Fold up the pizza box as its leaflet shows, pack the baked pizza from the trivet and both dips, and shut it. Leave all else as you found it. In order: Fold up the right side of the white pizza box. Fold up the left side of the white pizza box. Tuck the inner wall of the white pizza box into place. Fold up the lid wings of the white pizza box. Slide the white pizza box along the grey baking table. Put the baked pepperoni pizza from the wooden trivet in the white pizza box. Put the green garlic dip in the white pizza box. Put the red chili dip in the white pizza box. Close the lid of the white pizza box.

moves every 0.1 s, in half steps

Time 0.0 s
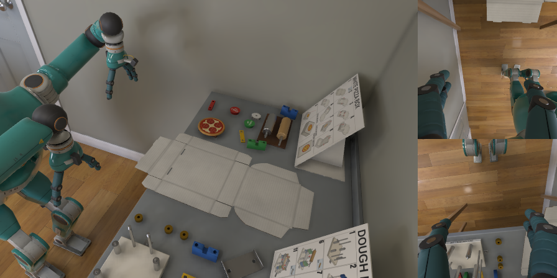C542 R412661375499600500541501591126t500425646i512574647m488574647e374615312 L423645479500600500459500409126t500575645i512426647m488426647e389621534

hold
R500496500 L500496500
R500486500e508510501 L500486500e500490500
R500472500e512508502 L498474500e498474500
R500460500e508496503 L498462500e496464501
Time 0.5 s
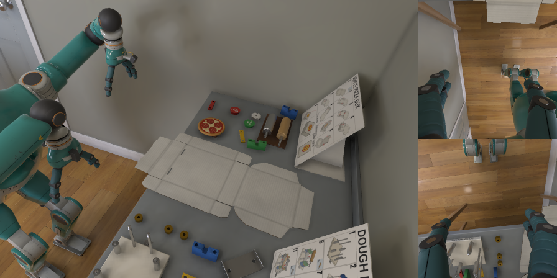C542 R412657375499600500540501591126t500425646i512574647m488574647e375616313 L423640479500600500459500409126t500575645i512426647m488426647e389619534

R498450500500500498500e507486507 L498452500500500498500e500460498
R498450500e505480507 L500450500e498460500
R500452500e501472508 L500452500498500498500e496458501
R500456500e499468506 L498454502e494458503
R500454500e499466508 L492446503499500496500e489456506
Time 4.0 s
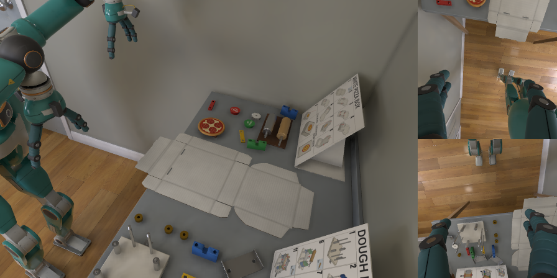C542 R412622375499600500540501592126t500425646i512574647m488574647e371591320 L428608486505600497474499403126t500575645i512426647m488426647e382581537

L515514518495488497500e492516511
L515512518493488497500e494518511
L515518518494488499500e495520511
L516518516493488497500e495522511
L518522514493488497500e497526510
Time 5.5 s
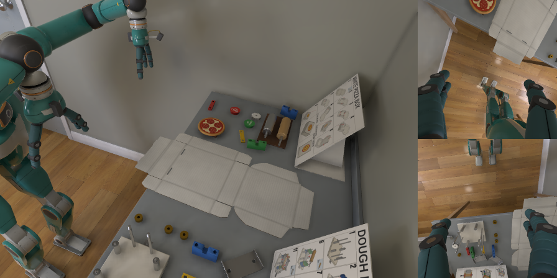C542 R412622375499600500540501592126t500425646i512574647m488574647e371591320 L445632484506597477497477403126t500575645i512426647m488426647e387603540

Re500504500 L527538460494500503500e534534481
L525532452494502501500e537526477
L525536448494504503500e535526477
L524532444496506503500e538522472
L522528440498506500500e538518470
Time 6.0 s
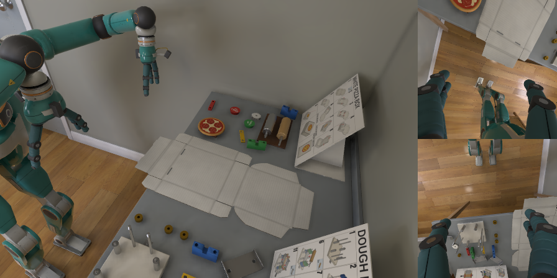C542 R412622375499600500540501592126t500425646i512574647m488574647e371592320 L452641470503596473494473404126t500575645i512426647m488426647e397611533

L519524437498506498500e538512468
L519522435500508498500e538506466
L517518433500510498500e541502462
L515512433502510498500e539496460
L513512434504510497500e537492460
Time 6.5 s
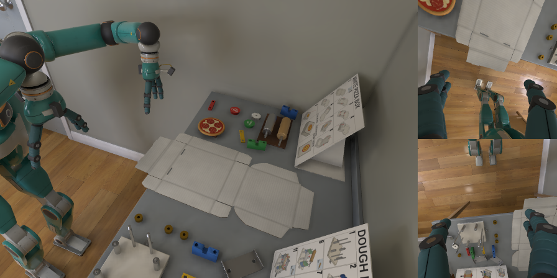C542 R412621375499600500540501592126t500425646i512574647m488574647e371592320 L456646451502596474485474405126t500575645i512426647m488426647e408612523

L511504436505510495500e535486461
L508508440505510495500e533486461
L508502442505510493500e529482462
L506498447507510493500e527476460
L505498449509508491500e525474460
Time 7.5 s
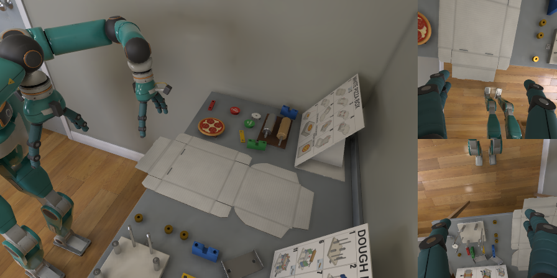C542 R412621375499600500540501592126t500425646i512574647m488574647e371592320 L459645425513598488467492406126t500575645i512426647m488426647e422600502

L506492473509506491500e508472475
L507490477507504491500e507472477
L505490481507504491500e505474479
L504492485507504493500e505478479
L504490487505504493500e503478481
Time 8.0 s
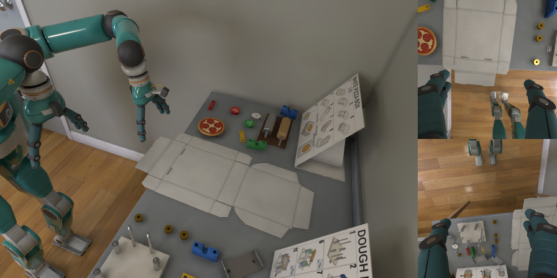C542 R412621375499600500540501592126t500425646i512574647m488574647e371592320 L461643420520598494463502407126t500575645i512426647m488426647e423593496

L505492489505502493500e501482490
L505492491503502493500e501484490
L503496493503502495500e501486490
L503496495
L502496498502500498500
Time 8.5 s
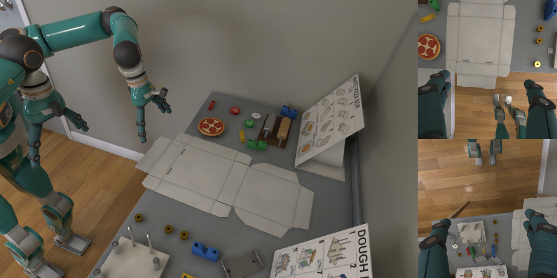C542 R412621375499600500540501592126t500425646i512574647m488574647e371592320 L462641419524597496461506408126t500575645i512426647m488426647e424589493

hold
hold
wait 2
B503504501
B507510502
B512516503
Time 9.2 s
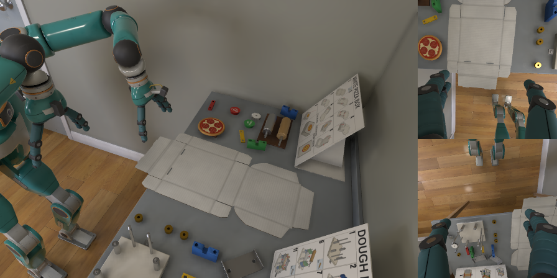C542 R414621376500600500540500592126t500425646i512574647m488574647e373592321 L463640420525597497462507408126t500575645i512426647m488426647e425589494

B516522504
B520527506
B523530506
B525533507
B526535507
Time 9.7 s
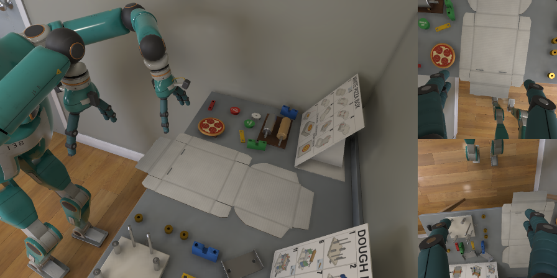C542 R431621387500600500538500593126t500425646i512574647m488574647e391592331 L480641432525597497464507407126t500575645i512426647m488426647e440589505

L502502500 B527535507
B526535507
B525534507
B523532507
B521528506
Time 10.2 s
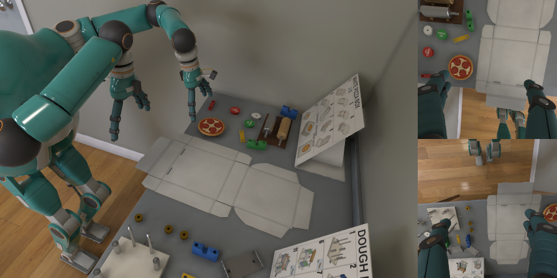C542 R452622402499600500536501593126t500425646i512574647m488574647e413592345 L500641448525597498466507406126t500575645i512426647m488426647e457589520

B518524505
L498498498 B514518504
B510512503
B505507501
hold
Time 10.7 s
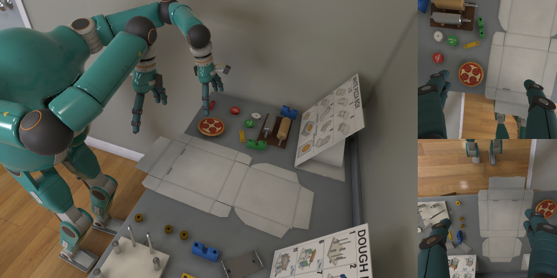C542 R462622410499600499534501594126t500425646i512574647m488574647e424592352 L509641456525597498467506406126t500575645i512426647m488426647e466589528

hold
hold
hold
hold
hold
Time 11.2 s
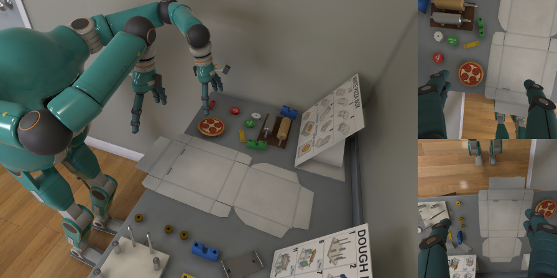C542 R462622409499600500534501594126t500425646i512574647m488574647e424592352 L509641456525597498467507406126t500575645i512426647m488426647e466589527

hold
hold
hold
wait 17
R517514493499500496500e497496494 L513512490498502498500
R536530487499500490500t500501500e492490487 L527524480493502495500t500498500i500501500m500501500
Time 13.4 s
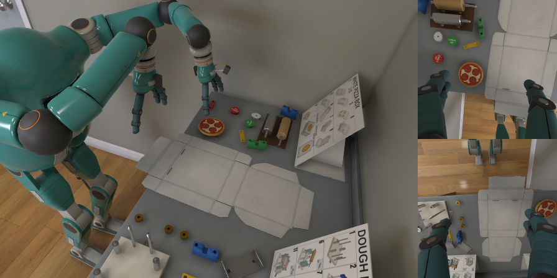C542 R463623409501600499534500594126t500425646i512574647m488574647e424591352 L510642455525597497467506406126t500575645i512426647m488426647e466589527

R552544480498500486500t500504501i500497501m500497501e490486485 L536534473491504493500t500495501i500504501m500504501
R561550477500500484500t500503500i500497500m500497500e492498487 L538532470491504493500t500497500i500503500m500503500
R565554476499500482500t500505502i500496502m500496502 L538536470491504493500t500496501i500504501m500504501
R565556476499500482500t500512504i500490503m500490503 L538536470491504493500t500488503i500509502m500509502
R565556476499500482500t500503499i500497499m500497499 L540536472491504491500t500497500i500502500m500502500
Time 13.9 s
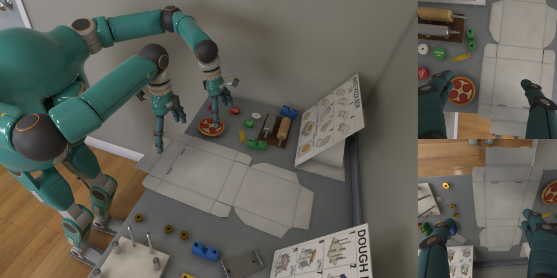C542 R480636403515599498534496594119t500432648i512568649m488568649e423594349 L520651447530595488464500407118t500567647i512432648m488432648e469595522

R565554476497500482500t500499498i500500498m500500498 L540534472491504491500t500495501i500504501m500504501
R565554476497500482500t500497497i500501498m500501498 L538534470491504493500t500504497i500499498m500499498
R565554476497498482500t500501499i500498499m500498499 L538534470493504493500t500500498i500501498m500501498
R565556476499498482500t500504499i500496499m500496499 L536536471491504493500t500499499i500501499m500501499
R563556477499500482500t500505500i500496500m500496500 L536534471491504491500t500496500i500504500m500504500
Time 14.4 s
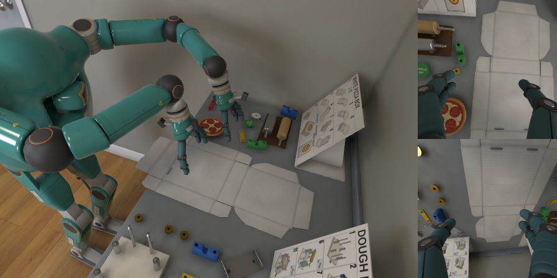C542 R498651397530595497532493594112t500435646i512564647m488564647e424603349 L530660438536591479460495408112t500565646i512435647m488435647e471602516

R565556476499500482500i500496500m500496500 L538534472491504491500t500496500i500505500m500505500
R565554476497500480500t500502500i500495500m500495500e506528511 L538534472491504493500
R563554477497500480500t500502500 L538536472491504493500t500498500i500504500m500504500
R563556477499500482500t500506500i500495500m500495500 L538536470491504491500t500494500i500504500m500504500
R565558476499500482500t500503500i500495500m500495500 L538536470491504493500t500498500i500504500m500504500
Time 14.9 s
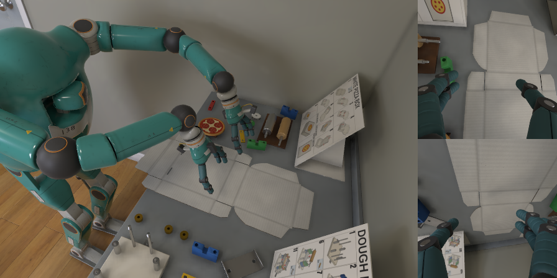C542 R516666390546589496531489594100t500440646i512558647m488558647e425612353 L541669430541586470456490411100t500559646i512442647m488442647e473610509

R564554479497500482500t500506500i500495500m500495500 L536534473491504493500t500495500i500504500m500504500
R554544482498500486500t500502500i500495500m500495500 L529526478493502493500t500498500i500505500m500505500
R540536484500500488500t500506500i500495500m500495500 L520522485495502495500t500494500i500505500m500505500
R531534488501500490500t500502500i500495500m500495500 L518524485495502497500t500498500i500505500m500505500
R525538490499500494500t500503500i500497500m500497500 L516532488t500498500i500505500m500505500
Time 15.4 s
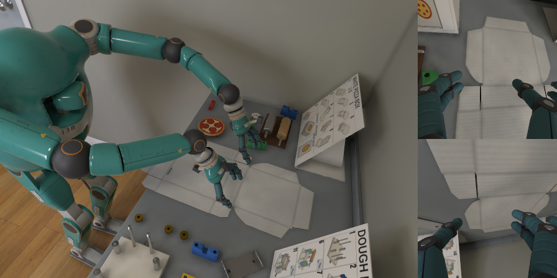C542 R529678385556583495529486595086t500447646i512550647m488550647e427620361 L548677424543582464453486413087t500553646i512449647m488449647e473617501

R520542495499500496500t500502500 L515540490498500498500t500498500i500503500m500503500
R512544498t500504500 L509544495t500497500
R506530499t500503500i500496500m500496500 L504532497t500496500
R502508500i500499500m500499500 L502508500t500496500i500504500m500504500
Rt500503500i500497500m500497500 Lt500499500i500501500m500501500
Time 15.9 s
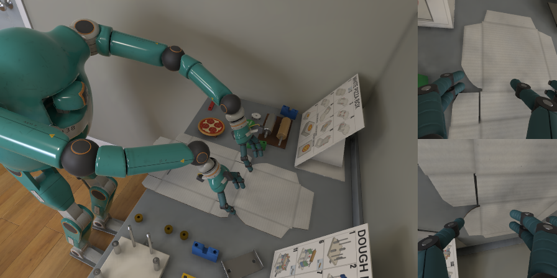C542 R532686385557582495529485595080t500450646i512547647m488547647e428625366 L550684422544582463453485413080t500549646i512452647m488452647e472622497

Rt500500499i500501500m500501500 Lt500497500i500503500m500503500
R500502500 L500502500t500500499i500499500m500499500
R500510502t500499500i500502500m500502500 L502510498
R501520504 L501520494t500501500
R501524504 L499524494i500499500m500499500
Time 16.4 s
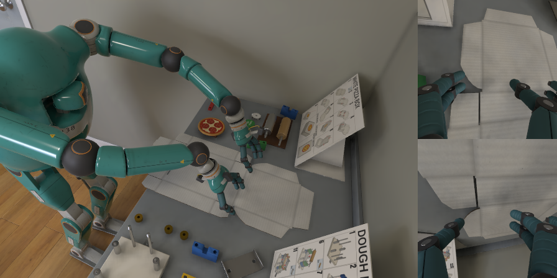C542 R532688385557582495529485595080t500450645i512548647m488548647e428626367 L550687422544582463453485413079t500549645i512453647m488453647e472623495

R502520502 L499520494
R500512502 L499512496
hold
R500500500
hold
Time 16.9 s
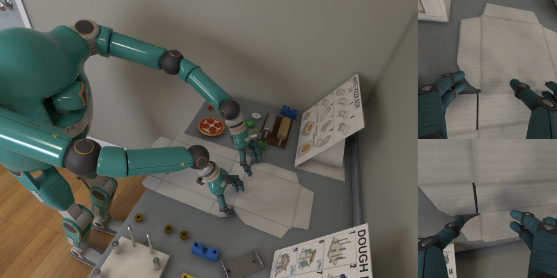C542 R532691385557582495529485595080t500451645i512548647m488548647e428627369 L550689421544582463453485413079t500549646i512452647m488452647e471625494

hold
R500500502
R495502507 L494502499
R488504514 L483504496
R477506511 L475504494
R468506505500498500500 L470504490
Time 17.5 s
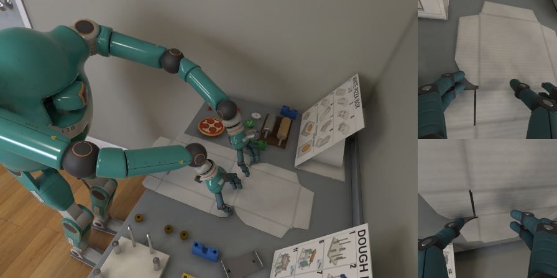C542 R530691388558581495529486595080t500451645i512548647m488548647e427628366 L547690420544581463453486413080t500549646i512452647m488452647e472624496

R461504497 L466504491500498500500
R458504492502498500500 L462504491
R458504492502498500500 L460502492
R458504490500498502500t500499500 L461502494500496502500
R458502492500498502500 L461502494
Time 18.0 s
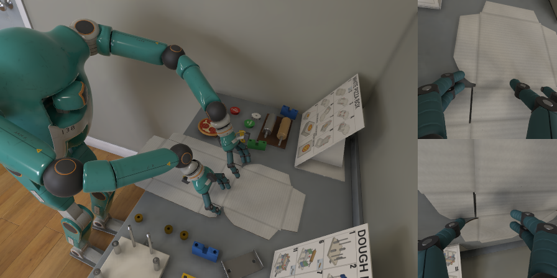C542 R519691386558581496526486595079t500452645i512548647m488548647e422628352 L537690418545582464455486412080t500549646i512452647m488451646e472623501

R460502492502498502500t500498500 L461502494498498500500
R465502493502498500500 L463502493498498500500
R473504494500498500500t500498500 L465502495
R489504492t500498500 L469502496500498502500
R500502488 L477502497m500501500
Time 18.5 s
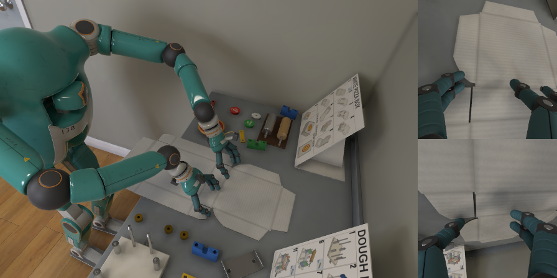C542 R512691385558581497525486596080t500451645i512548647m488548647e417629345 L528690417546582465456486411080t500549646i512452647m488451647e472623505

R508502485 L498502502498498500500
R510504484 L515502506
L517502506
hold
Rt500498500
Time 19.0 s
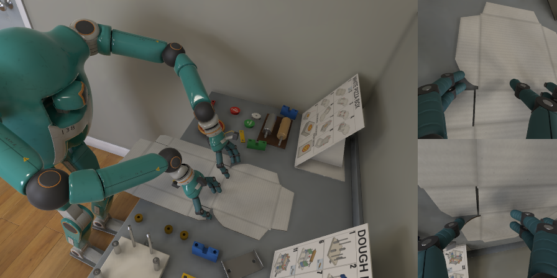C542 R513691382558582497525486596080t500451645i512548647m488548647e417629344 L528690418546582465457486411079t500549646i512452647m488454646e472623506

hold
L504498499m500498501
L504480499
L502456500m500500501
L496434499500500502500t500496500i500503500m500505500
R502498498 L488430500503500506500t500497500m500502499
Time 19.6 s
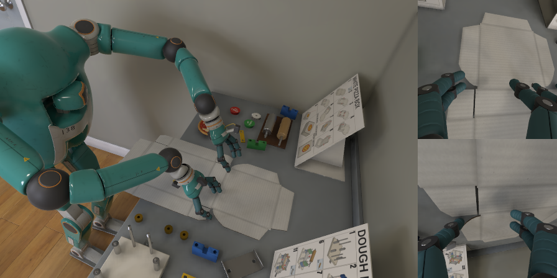C542 R513691382558582497525486596081t500450645i512548647m488548647e417629345 L528680418545582465457486411076t500547646i512454647m488455647e472619507

R500478498 L474450502505500509500t500496500i500503500m500501499
R500454500t500500501i500499500m500499500 L460478504510500513500t500490500i500508500m500506500
R494430503502500502500t500505500i500497500m500497500 L440496507515498518500t500501500i500501500m500502500
R484422502505500503500t500504500 L426504509518498524500t500494499i500507498m500508498
R468444505507498507500t500506500i500496500m500496500 L413508511520498529500t500501496i500500496m500501496
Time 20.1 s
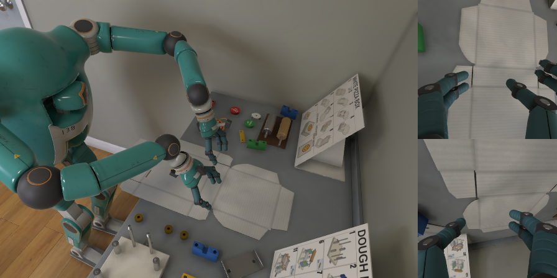C542 R511676383557582499525484596076t500453646i512546647m488546647e417622341 L513676421532592477460490409063t500541645i512461646m488461645e473612507

R451476507512498510500t500501500i500498500m500498500 L404508510521498533500t500497499i500501500m500501500
R428496508514498514500t500502500i500497500m500497500 L402508510521498533500t500502497i500499496m500499496
R413500511519498518500t500508500i500492500m500492500e461494453 L408508509521498531500t500499499i500500499m500500499
R401502514521496521500t500500499i500499500m500499500e457494452 L423510509518500526500t500491499i500506499m500506499
R395502515522496523500t500505500i500495498m500495498e453498452 L438516507515500520500t500498495i500503493m500503493
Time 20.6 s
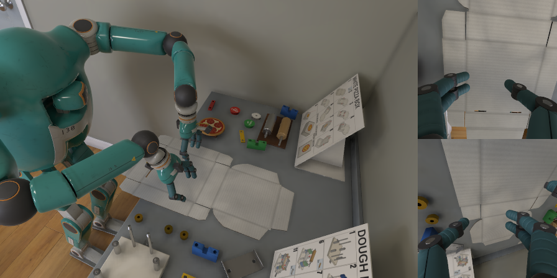C542 R488675386543589514526473593066t500458645i512541646m488541646e408620330 L489678425507600495463498407056t500536642i512463643m488463643e473611503

R393504515522496523500t500499496i500500495m500500495e449502455 L456542504510500517500t500499493i500502493m500502493
R393504515523498523500t500503500i500499500m500499500e447502457 L470564502508498511500i500501494m500500494
R393504515523498523500t500511498i500494500m500494500e446502459 L484572502505498505500t500500496i500500497m500500497
R397506515521496521500t500502495i500498494m500498494e447504465 L494564501t500498502i500502500m500502500
R411504513519496520500t500499493e453502470 L500550500t500502502i500500499m500500499
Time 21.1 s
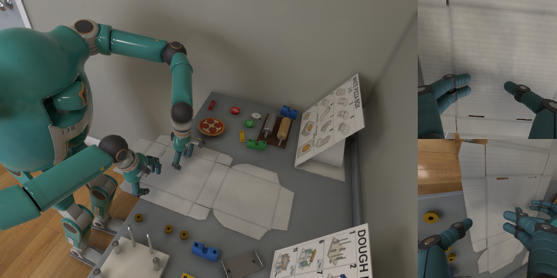C542 R459676390525591532530461587053t500464641i512535641m488535641e394620319 L483694426500600500464500407053t500536636i512466636m488466636e473619499

R427508511516498516500t500497493i500501493m500501493 L500540500t500499500e497514494
R443528508514498514500t500500495i500500496m500500496 L501528504t500497500i500504498m500504498
R460548506512498510500t500502498i500500499m500500499 Lt500502501i500499500m500499500
R480570503t500504503i500496500m500496500 L501522508t500502500
R500576502t500498502i500500499m500500499
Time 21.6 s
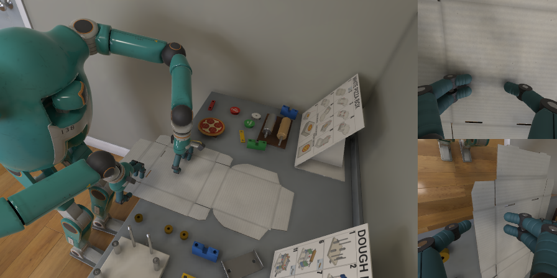C542 R447687392517589542533455583052t500465637i512534636m488534636e385625315 L483695425500600498464498407052t500536633i512468634m488467633e472620499

R507572503500500502500t500499500i500500499m500500499 Li500496501m500497502
R509560509t500503498i500497498m500497498 Li500496502
R514534528t500500497i500501499m500501499 Li500495502m500496503
R521506546498500500500i500502500m500502500 Lt500500501
R518476538492500501500 Lt500500502i500494503m500495504
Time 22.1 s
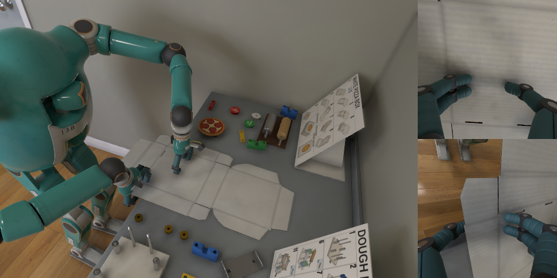C542 R450697399515590541533456584053t500464634i512535635m488535635e390634320 L483695425500600499463499407052t500537632i512467633m488467633e473620498

R508458517486500504500 Li500493503
R508450511490500503500 Lt500499502m500494504
R508450515 Li500493503
R512454525 Lm500494503
R515460532t500505498 Li500493502m500494503
